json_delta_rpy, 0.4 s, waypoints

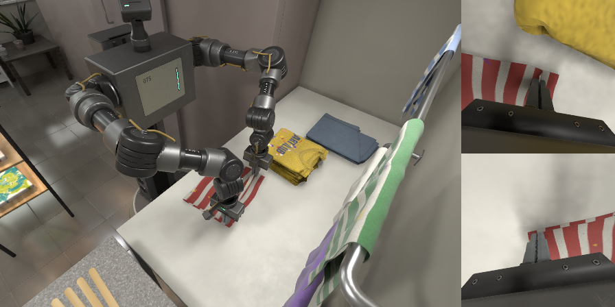R 590 -159 845, 0 0 -100, -100 -10 0, 2. L 546 92 846, 0 0 -100, 100 9 0, 2. Base. Camera 852 -518 1649, -41 56 -72, 78 62 4

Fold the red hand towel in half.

{"right": {"position": {"x": 0.2, "y": 0.2, "z": 0.3}, "grip": 0.11}, "left": {"position": {"x": 0.9, "y": 0.7, "z": -0.2}, "grip": 0.13}}
